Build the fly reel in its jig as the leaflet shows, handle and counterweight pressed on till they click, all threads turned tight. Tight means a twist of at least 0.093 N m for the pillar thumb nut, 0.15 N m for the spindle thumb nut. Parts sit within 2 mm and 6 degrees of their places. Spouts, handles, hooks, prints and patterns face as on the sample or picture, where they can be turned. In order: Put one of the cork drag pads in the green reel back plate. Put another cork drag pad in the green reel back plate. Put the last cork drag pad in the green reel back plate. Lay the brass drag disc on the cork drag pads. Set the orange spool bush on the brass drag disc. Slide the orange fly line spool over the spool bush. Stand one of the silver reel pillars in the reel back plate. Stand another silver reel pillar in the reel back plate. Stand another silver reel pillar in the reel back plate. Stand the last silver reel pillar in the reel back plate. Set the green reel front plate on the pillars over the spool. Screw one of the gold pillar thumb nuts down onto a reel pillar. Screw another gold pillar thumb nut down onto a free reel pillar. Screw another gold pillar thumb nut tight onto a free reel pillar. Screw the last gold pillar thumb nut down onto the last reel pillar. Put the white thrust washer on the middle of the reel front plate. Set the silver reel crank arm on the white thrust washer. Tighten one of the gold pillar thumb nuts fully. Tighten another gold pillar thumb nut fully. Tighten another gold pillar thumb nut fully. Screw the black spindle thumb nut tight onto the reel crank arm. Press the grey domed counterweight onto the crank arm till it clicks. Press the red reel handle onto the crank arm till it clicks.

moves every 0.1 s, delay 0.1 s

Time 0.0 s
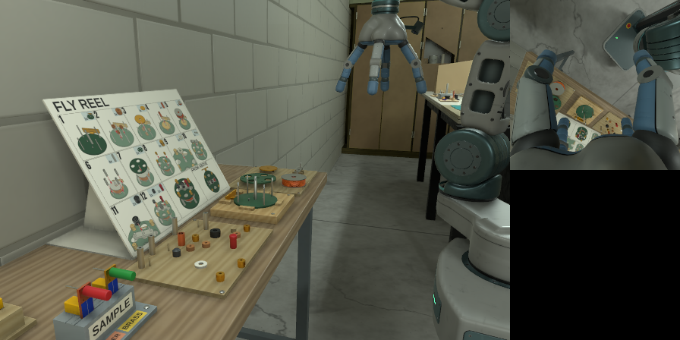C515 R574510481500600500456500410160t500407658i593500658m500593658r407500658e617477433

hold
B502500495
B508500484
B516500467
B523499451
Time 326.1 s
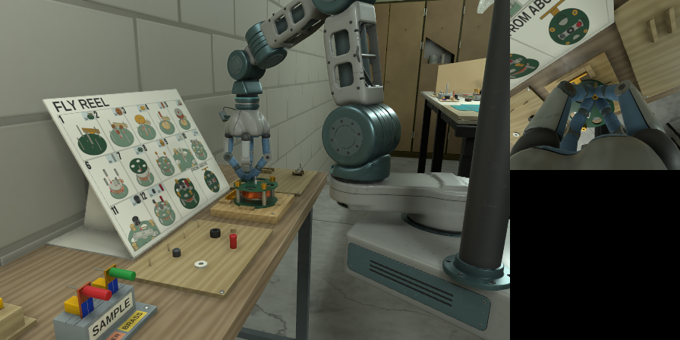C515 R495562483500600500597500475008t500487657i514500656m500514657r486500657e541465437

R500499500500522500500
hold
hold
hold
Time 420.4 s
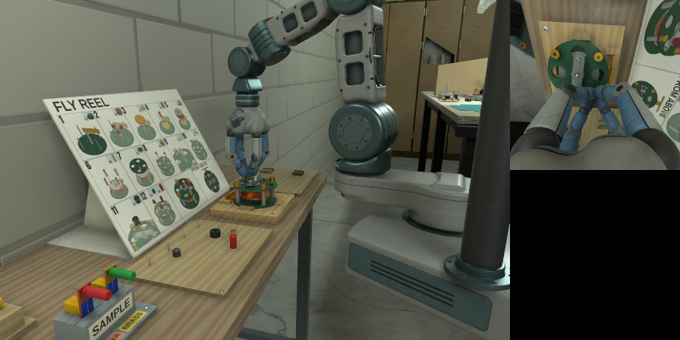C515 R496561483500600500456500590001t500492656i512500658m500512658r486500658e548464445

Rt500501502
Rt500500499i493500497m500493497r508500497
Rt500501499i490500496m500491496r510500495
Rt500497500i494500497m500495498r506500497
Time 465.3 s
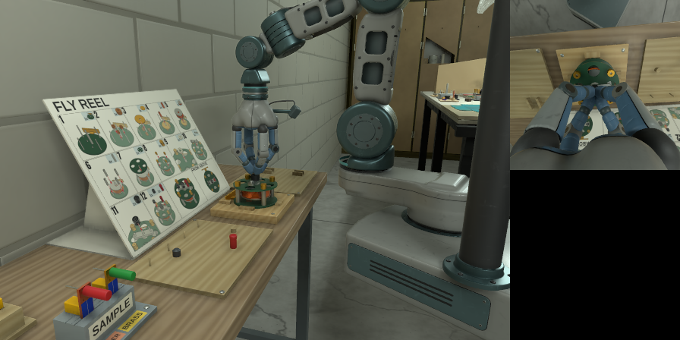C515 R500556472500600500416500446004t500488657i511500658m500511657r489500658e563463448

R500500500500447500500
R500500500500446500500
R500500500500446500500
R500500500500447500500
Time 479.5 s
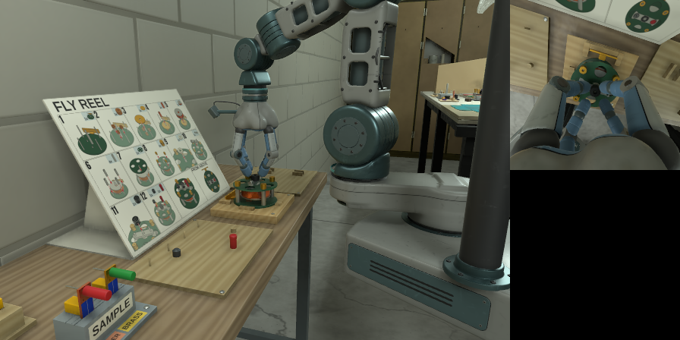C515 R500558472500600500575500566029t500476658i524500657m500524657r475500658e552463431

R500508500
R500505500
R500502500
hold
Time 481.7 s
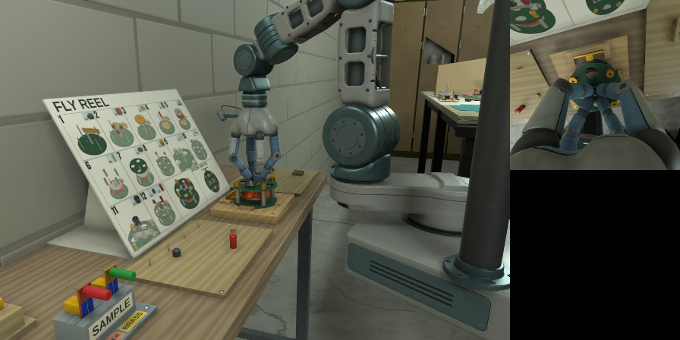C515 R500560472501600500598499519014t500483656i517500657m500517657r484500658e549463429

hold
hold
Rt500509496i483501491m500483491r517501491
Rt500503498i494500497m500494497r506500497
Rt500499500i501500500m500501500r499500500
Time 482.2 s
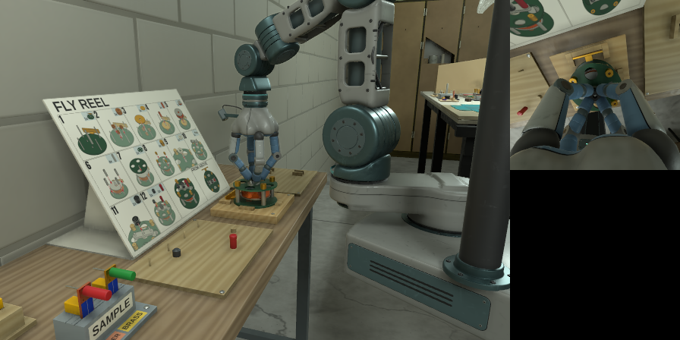C515 R500560472500600500598500519015t500483656i517500657m500517658r483500658e549463429

Rt500497500i503500500m500503500r497500500
Rt500495500i505500500m500505500r495500500
Rt500493500i507500499m500507499r493500499
Rt500496501i505500500m500505500
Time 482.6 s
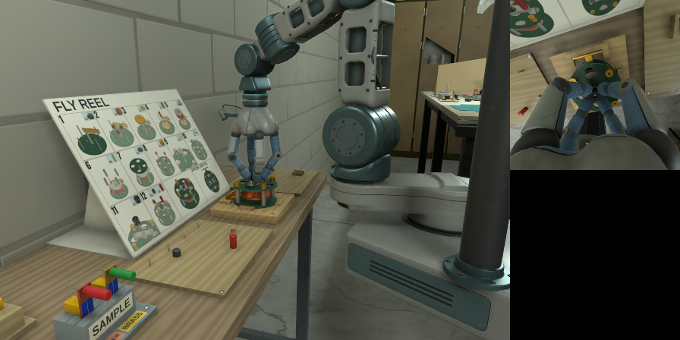C515 R500560472500600500598500518025t500478656i522500657m500522658r478500658e549463429

Rm500503500r497500500
hold
R500500500500496500500
R500500501500491500500
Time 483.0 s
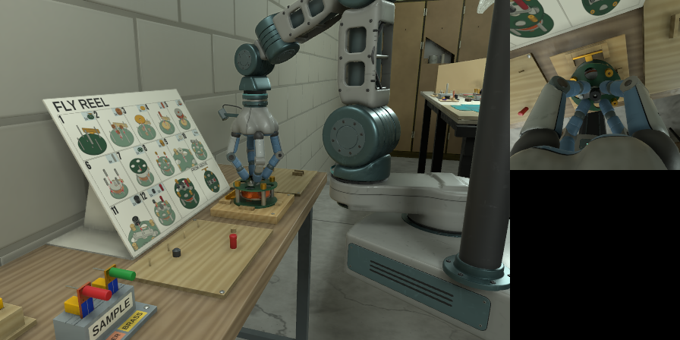C515 R500560472500600500598500520029t500476657i525500658m500524658r475500658e549463429

R500500501500486500500
R501500500500484500500
R501500500500483500500
R500500500500483500500
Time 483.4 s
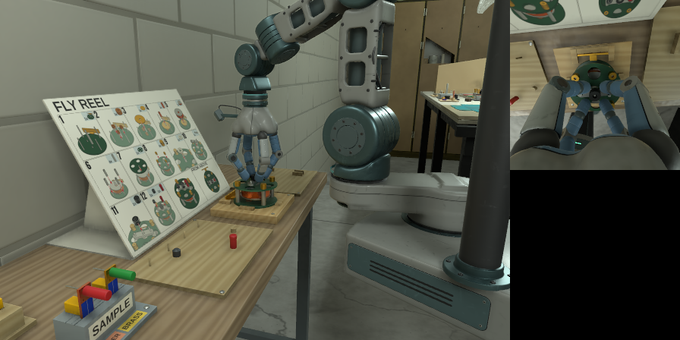C515 R500560472500600500591500541029t500476657i525500658m500524658r475500658e550463430

R500500500500485500500
R500500500500489500500
R500499500500494500500
hold
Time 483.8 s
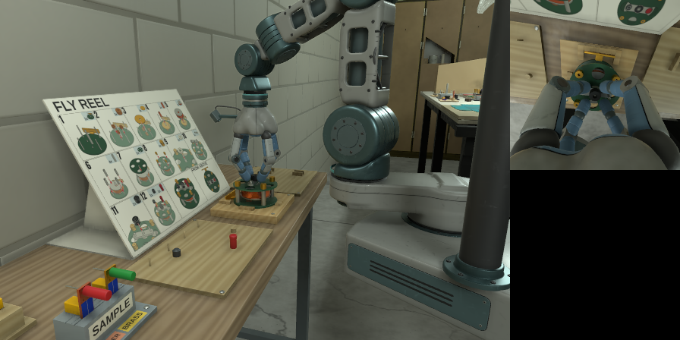C515 R500560472500600500583500556029t500476657i525500658m500524658r475500658e550463431

R500500500t500499500
hold
hold
R500500500500505500500
R500500500500510500500
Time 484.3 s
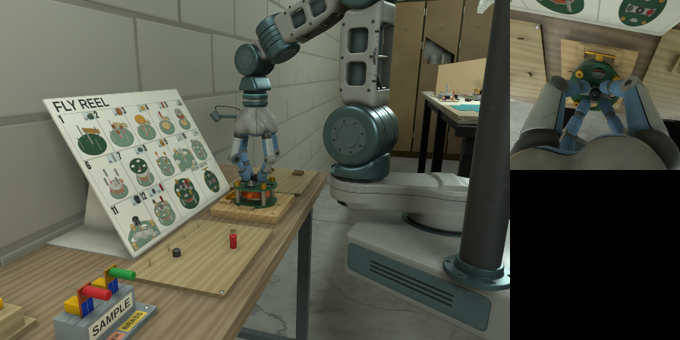C515 R500560472500600500584500554030t500475657i525500658m500524658r475500658e550463430

R500501500500510500500
R500503501500507500500
R500503500500504500500
R500501500
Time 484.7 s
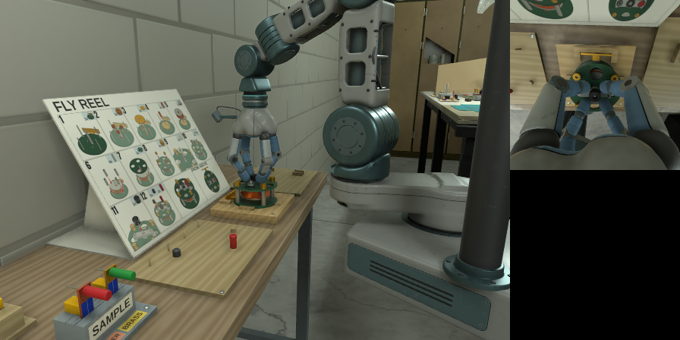C515 R500561472500600500590500544030t500475657i525500658m500524658r475500658e550463430

hold
hold
Rt500506500i494500500m500494500r506500500
Rt500511500i489500500m500490500
Rt500508500i495500500m500495500r506500500
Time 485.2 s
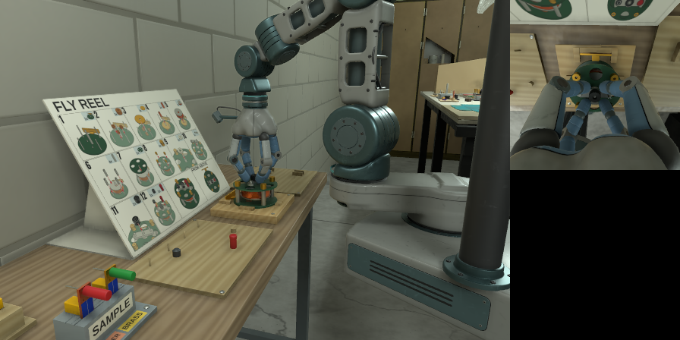C515 R500561472500600500590500544021t500480658i520500658m500520658r479500658e550463430

Rt500505500i494500500m500494500r506500500
Rt500502499i497500499m500497499r503500499
Rt500506497i491500496m500491496r508500496
Rt500510495i486500493m500485493r513500493
Rt500512494i483500491m500483491r516500492
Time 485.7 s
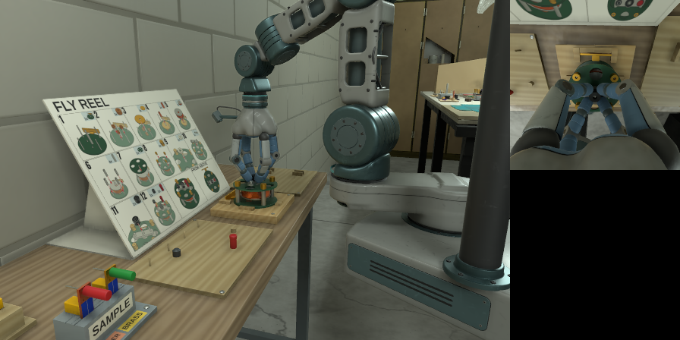C515 R500560472500600500590500544017t500482658i517500658m500518658r481500658e550463430

Rr515500492
R501500500500502500500
R501500500500504500500
Rt500509496i486500493m500486493r513500494
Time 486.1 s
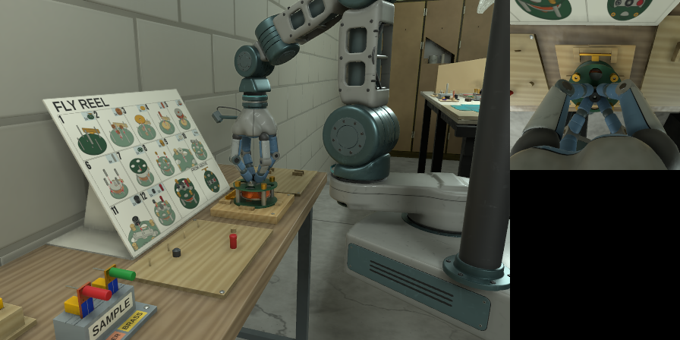C515 R500561472500600500591500542016t500483658i517500658m500518658r482500658e550463430

R500500500500502499500t500508496i488500494m500487493r511500494
Rt500509495i486500492m500486492r513500493
Rt500510495i485500492m500484492r514500493
Rt500508496i488500494m500487494r512500494
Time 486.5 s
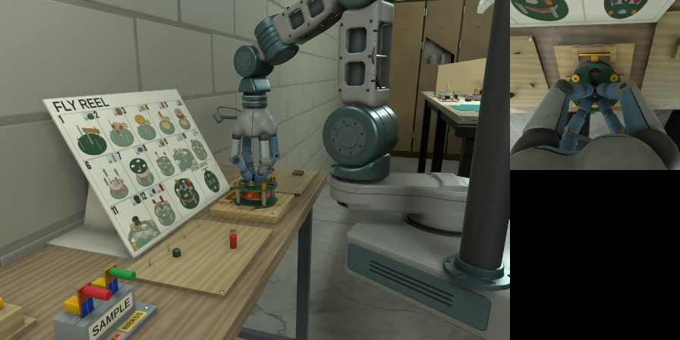C515 R500561472500600500591500541016t500483657i517500658m500518658r481500658e549463430

Rt500503499i496500498m500496498r504500498
Rt500499500i501500500m500501500r499500500
Rt500496500i503500500m500503500r497500500
Rt500495500i505500500m500505500r495500500
Rt500493500i508500500m500507500r493500500
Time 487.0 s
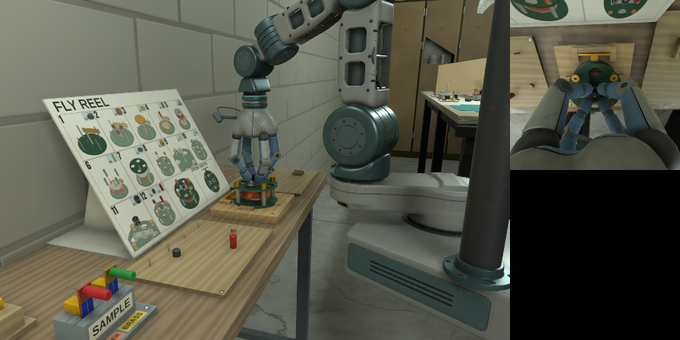C515 R500561472500600500592499540022t500480658i520500658m500521658r479500658e549463430

Rt500495500i505500500m500504500r496500500
Rt500498500
hold
R500498500500498501500r501500500
R500497500500496500500
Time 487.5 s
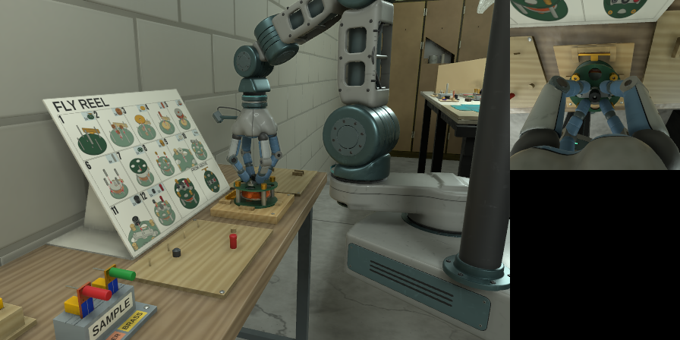C515 R500561472500600500591500540030t500476658i525500658m500525658r475500658e550463430

R500497500500492500500
R500499500500489500500
R501500500500490500500
R501500501500492500500
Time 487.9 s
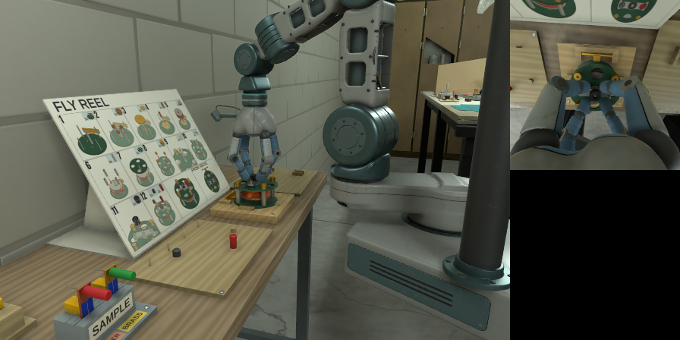C515 R500560472500600500586500552030t500476658i525500658m500525658r476500658e550463430

hold
R500500500499498500500
hold
R500500500500500500500
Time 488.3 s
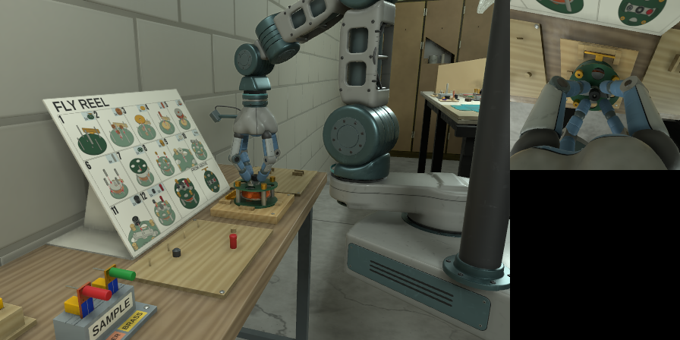C515 R500560472500600500582500557030t500476658i525500658m500525658r476500658e550463431

hold
hold
R500499500
R500494500
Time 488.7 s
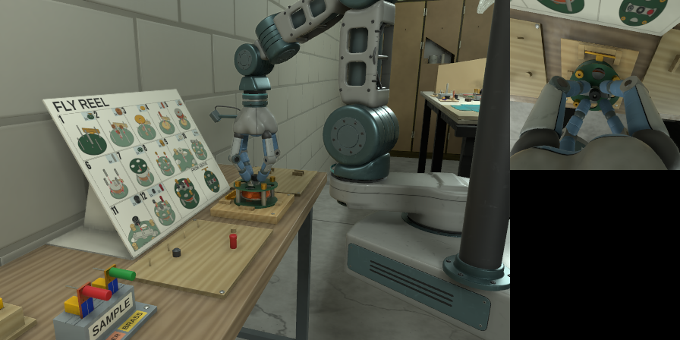C515 R500560472500600500583500556030t500476658i525500658m500525658r476500658e550463431

R499489498
R494485489500495500500
R488484477500490500500
R482489466500486500500
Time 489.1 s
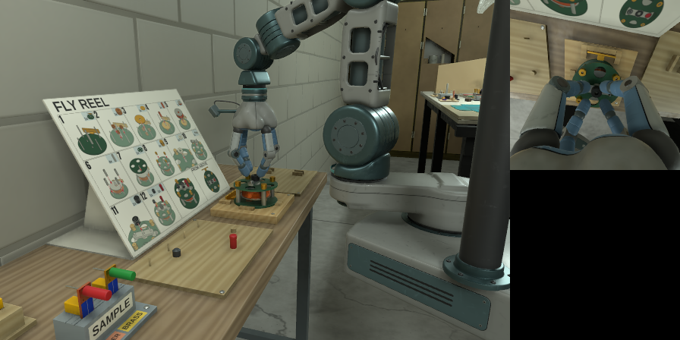C515 R498555469500600500580500560030t500476658i525500658m500525658r476500658e552463428

R478496458500483500500
R476500455500482500500
R476500455500482500500
R477500455499481500500
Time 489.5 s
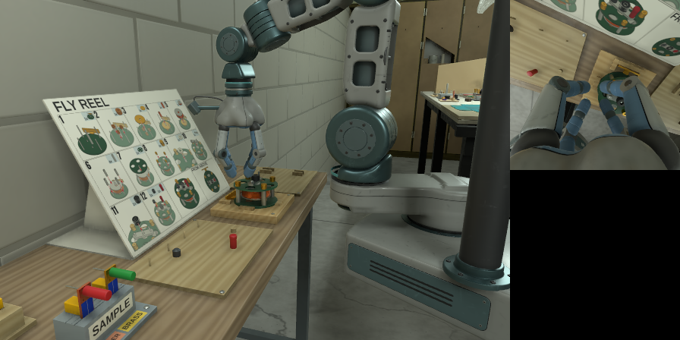C515 R489553452500600501563500578030t500476658i525500658m500525658r476500658e551463423

R477500455499481500500
R476500455500482500500
R476501455500482500500
R476504456499481501500
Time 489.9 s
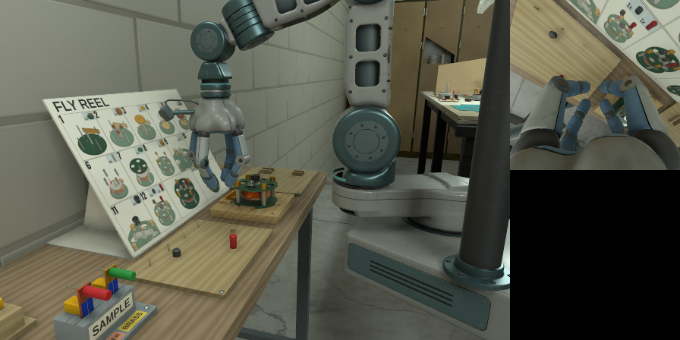C515 R479553432501600501539499592030t500476658i525500658m500525658r476500658e544464419

R477507457499482501500
R480510461500484501500
R483514467500487500500
R486518473499489500500
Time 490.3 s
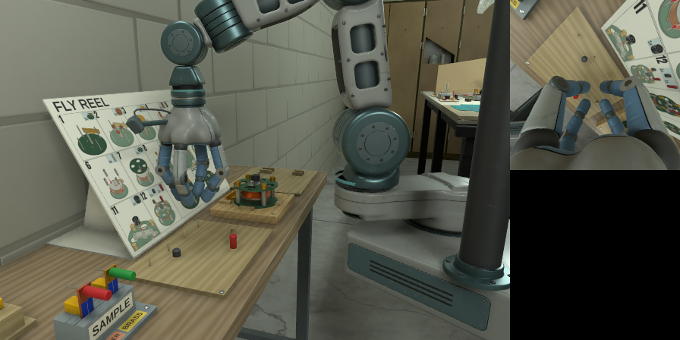C515 R470556415500600501515499599030t500476658i525500658m500525658r476500658e535465415

R488521477499490501500
R492520484500493501500
R496516492
R498509498
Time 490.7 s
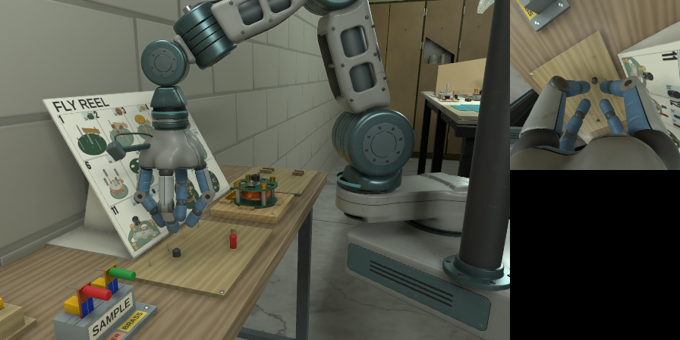C515 R465565406501600501503499600030t500476658i525500658m500525658r476500658e529467412

R500503500
hold
hold
R500507501t500501499i498500499m500498499r501500499
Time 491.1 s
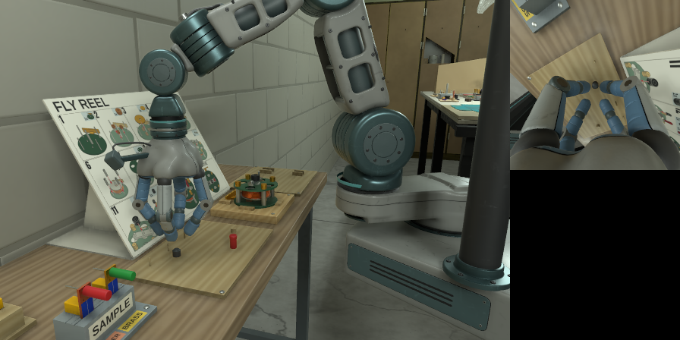C515 R465566406500600500503500600030t500476658i525500658m500525658r476500658e528467412

R500514501t500504498i493500497m500493497r506500497
R500520501500499500500t500501500i499500500m500498500r501500500
R500522500t500502499i496500498m500495498r504500498
R500517500t500504498i493500497m500493497r507500497
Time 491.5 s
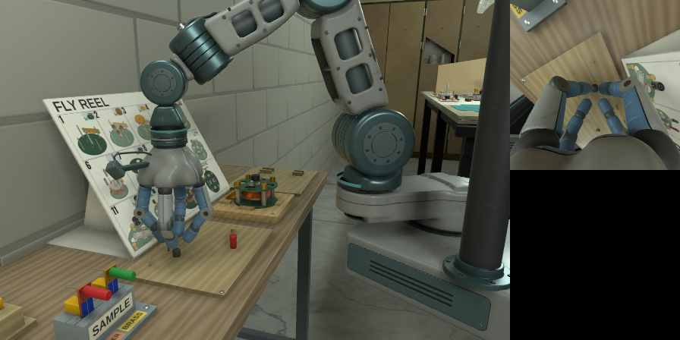C515 R465573406500600500503500600024t500478657i521500656m500521657r478500656e524469412

R501511500t500507497i489500495m500489495r511500495
R501505500
Ri495500498m500495498r505500498
hold
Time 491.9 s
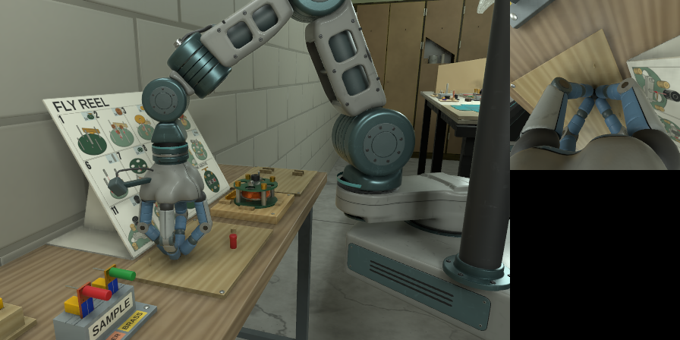C515 R465577406500600500502500600011t500484654i515500654m500514654r486500654e523469411

Rr504500499
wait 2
R500500500
R500495500
R500489501
R502477505500499500500t500502500i495500498m500496498r505500498
